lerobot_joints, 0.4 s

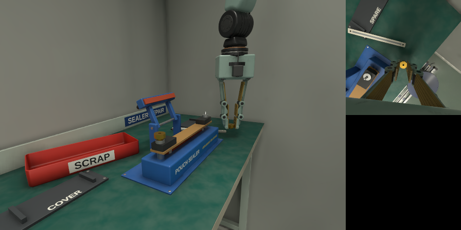R joints 26 41 126 2 13 -146, 578 -266 65, 0 1 -100, -88 -47 0, 24. Torso joints 166. Camera 404 424 257, 52 -82 -23, -85 -53 -3
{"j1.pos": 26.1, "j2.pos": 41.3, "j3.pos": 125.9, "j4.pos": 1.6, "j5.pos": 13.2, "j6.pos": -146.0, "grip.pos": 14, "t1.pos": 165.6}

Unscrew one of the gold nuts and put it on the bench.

{"j1.pos": 26.2, "j2.pos": 45.0, "j3.pos": 126.2, "j4.pos": 0.1, "j5.pos": 8.8, "j6.pos": -144.2, "grip.pos": 0, "t1.pos": 165.8}
